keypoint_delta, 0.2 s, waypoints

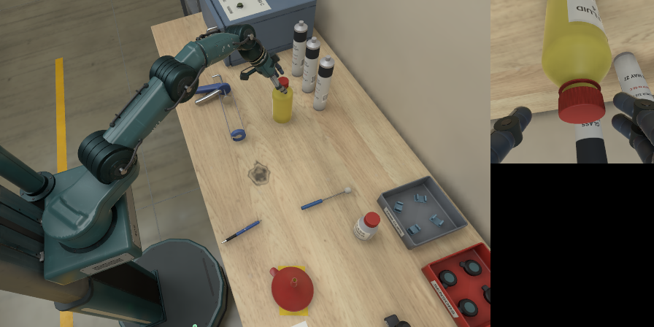R 57 715 742, 51 85 11, -16 -3 99, 63, tips 0 -39 122, 10 38 123, -10 38 123. Camera 1784, -7 85 52, 100 8 0

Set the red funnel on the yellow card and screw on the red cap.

R504502497500500520492502497t500508500i500495500m500495500
